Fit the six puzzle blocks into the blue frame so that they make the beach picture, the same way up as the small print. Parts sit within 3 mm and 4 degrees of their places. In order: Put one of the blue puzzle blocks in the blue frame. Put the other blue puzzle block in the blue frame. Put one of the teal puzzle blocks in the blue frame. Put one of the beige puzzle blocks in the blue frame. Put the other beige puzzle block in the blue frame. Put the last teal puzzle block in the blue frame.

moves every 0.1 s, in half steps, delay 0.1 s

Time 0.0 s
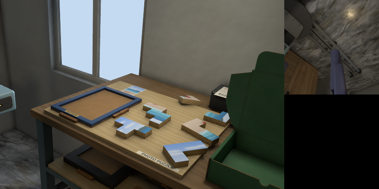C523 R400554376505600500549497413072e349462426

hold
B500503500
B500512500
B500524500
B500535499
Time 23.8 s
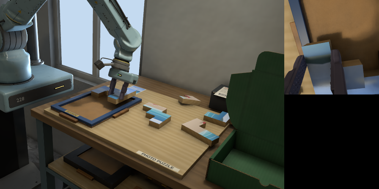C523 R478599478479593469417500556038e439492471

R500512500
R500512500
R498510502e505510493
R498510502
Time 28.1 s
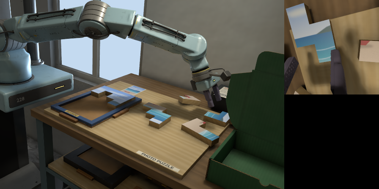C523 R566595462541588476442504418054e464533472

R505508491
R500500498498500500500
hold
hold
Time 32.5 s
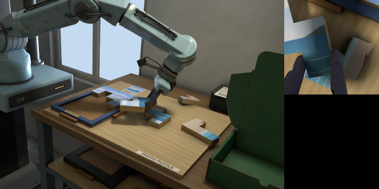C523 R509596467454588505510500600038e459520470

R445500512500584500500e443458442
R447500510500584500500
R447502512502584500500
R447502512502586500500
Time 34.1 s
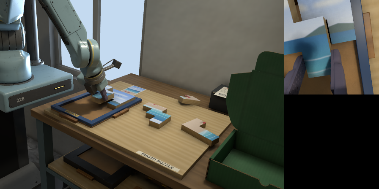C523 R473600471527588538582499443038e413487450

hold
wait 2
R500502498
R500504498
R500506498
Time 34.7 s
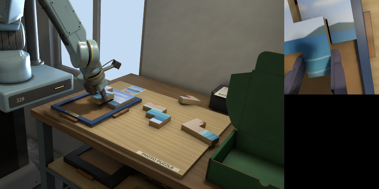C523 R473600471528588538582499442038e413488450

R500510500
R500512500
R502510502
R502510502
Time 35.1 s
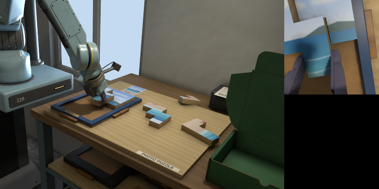C523 R473603471528588538582499443038e414489449

R500512502
R500512500
R500510500
R500510500
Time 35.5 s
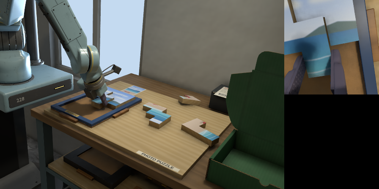C523 R473605471527588538582499443038e416491448

R500510500
hold
R500502500
hold
hold
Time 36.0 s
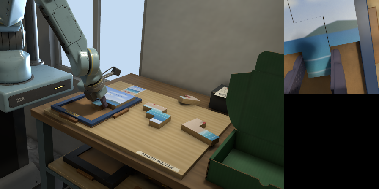C523 R473607471527588538582499443038e416492447

R500500500
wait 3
R500500500500500500510
R500500500500500500507
hold
hold
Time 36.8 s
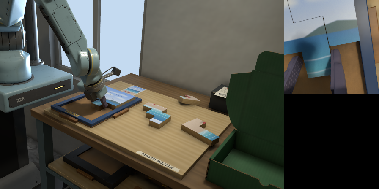C523 R473607471528588538582499442046e416492447

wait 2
R502498500
R502496500
R502490500
R500484500500500500509
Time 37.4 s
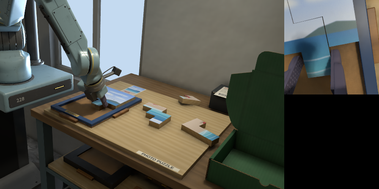C523 R473606471528588538582499442045e416492447

R500476500
R502470498500498498500
R510470495491490495500
R517476490481478490500
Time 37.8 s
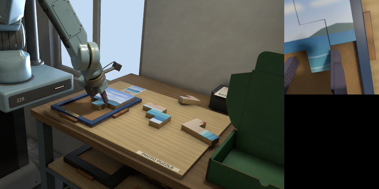C523 R473601471528588538582499443054e414488450

R527482485470462483500
R536484478462450480500
R544484475453440479500
R546484475449434479500
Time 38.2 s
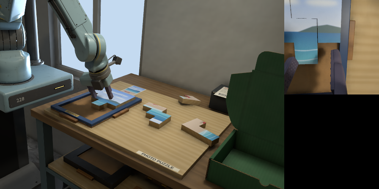C523 R479597468529592527593479469054e416484456

R547486473448430484500
R547488473451432489500
R550488474455428493500
R546490475461428496500
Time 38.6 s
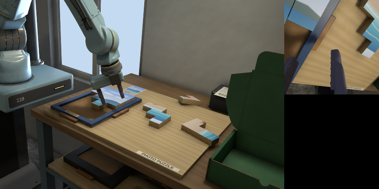C523 R489594462533594507590467529054e422482465

R546492475462428500500
R546492477462428502500
R548494477462428504500
R546496475462430504500e521520492
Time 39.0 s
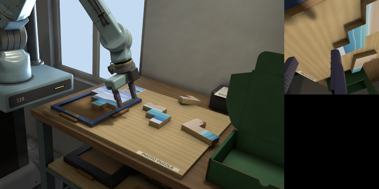C523 R499591457532595497558483580054e427484467

R546496477462428506500e521522490
R546496475463428508500
R548498477463428510500
R548498477463428512500
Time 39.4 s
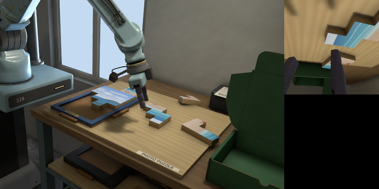C523 R510590452532594487507511599054e432489465

R546498477463430514500
R546498477464430516500
R546498475464430518500
R546500475464430518500
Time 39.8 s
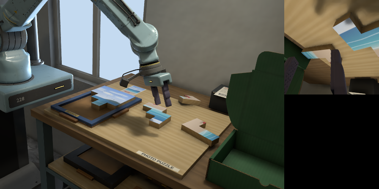C523 R520590447531593478454535581054e438495464

R546500477466430520500
R548500477464428522500
R546504477466430524500
R544506477471432525500
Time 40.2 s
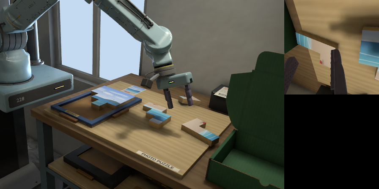C523 R530590441531590470415540534054e444503463

R544506479477432527500e524554481
R542506481481436526500e522556481
R538508480483438526500
R536510484486440524500
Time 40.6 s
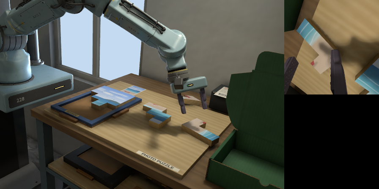C523 R540591436529590468405523481054e450514460

R535512486488446521500
R529512487490454519500
R521514492494464515500
R513516495497476508500
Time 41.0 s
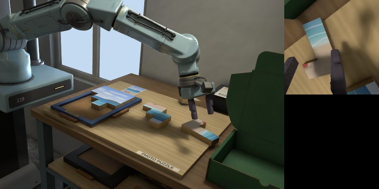C523 R547593433526592470418505443054e456526461

R508514495498488504500
hold
R500500500500498500500
R500500500
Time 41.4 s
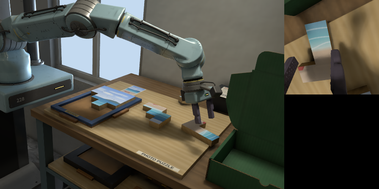C523 R549596432525593472425500434054e458531461

hold
R498510502
R493522509
R491536509
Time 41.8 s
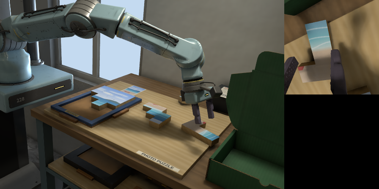C523 R549597432525593472425500434054e458530461

R494542505
R498536502
R500524502500500500460
R502512504500500500460
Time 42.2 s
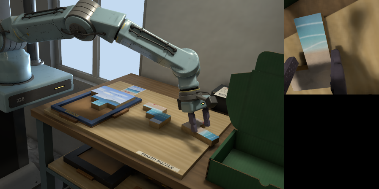C523 R548605434525593472425500434054e458533460

R502506504500500500460
R502502502500500500460
R502500500500500500490
R502500500500500500490
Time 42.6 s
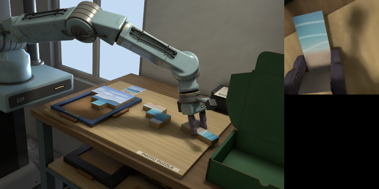C523 R548607434525593472425500434039e459534461

R500500500500500500490
hold
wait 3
R500492500
R500480500
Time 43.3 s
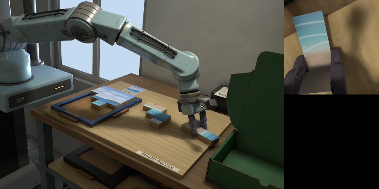C523 R548606434525593472425500434039e459534461

R500464500
R498456500500502500500
R490466501500514500500
R482482502500530500500
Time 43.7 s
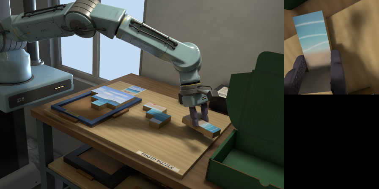C523 R548599434525593471424500435039e458530461

R470488505500548500500e500476514
R461490508500562500500e502476518
R453490509498574500500e505478524
R447492510498582502500
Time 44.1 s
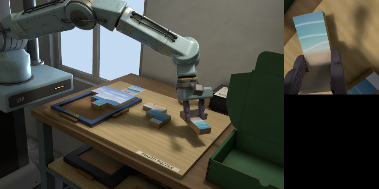C523 R541596435512593464405501470039e458525464

R445492512500584502500
R445494514500584500500
R445496516500586500500
R445496516500584502500
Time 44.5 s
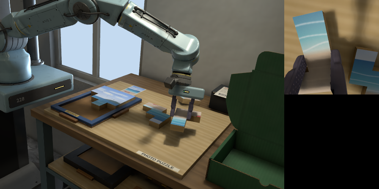C523 R528595438488593464406501533039e459521469

R445496516500584502500
R447498516500586500500
R448498518500586500500e488492483
R448500518500586500500
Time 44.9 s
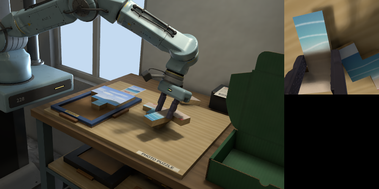C523 R517594441469593478444501583039e458519470

R448500520500586502500
R452500519502584502500
R452500517502586500500
R452500517500586500500
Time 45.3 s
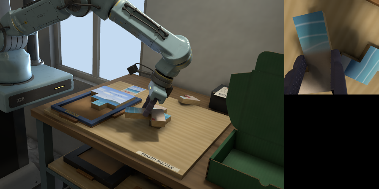C523 R506595446462593502505500600039e454516465

R454500519500584500500
R454500519500586500500
R454500517500586500500e447456474
R456502517500584500500
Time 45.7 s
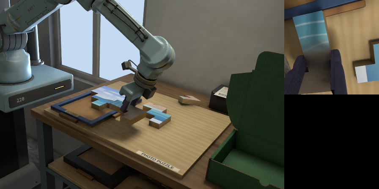C523 R496595450471593524565500576039e445507460

R458504517500584500500
R457502515500586500500
R457502513500586500500
R459504511500582500500
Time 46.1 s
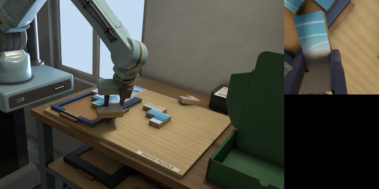C523 R486595453492593537598500522039e434497457

R461506510500580500500
R463508510500572500500
R469508507500562500500
R476508505500548500500
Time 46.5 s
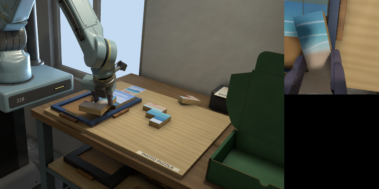C523 R478597455514593535594500465039e425488459

R482510504500534500500
R488510501500520500500
R496506500500508502500
R498502500500502502500
